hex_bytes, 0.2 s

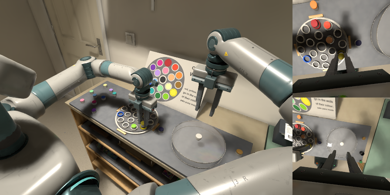R 219 416 466, 0 100 0, 81 0 -58, 44. L -24 597 576, 0 100 0, 81 0 -58, 25. Base. Camera 664, -1 61 80, 100 1 0

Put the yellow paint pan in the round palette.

800800800800800800A8080180885E800800800FFF800800800
